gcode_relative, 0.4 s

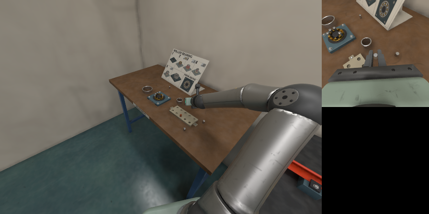R 644 -176 81, 80 -6 -59, -8 -100 0, 13. Base. Head -10 40. Camera 16 135 592, 75 -13 -64, -18 -98 0

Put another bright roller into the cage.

G91 G1 X51.0 Y76.9 Z0.9 A0.1 B0.1 C1.9 S0.4
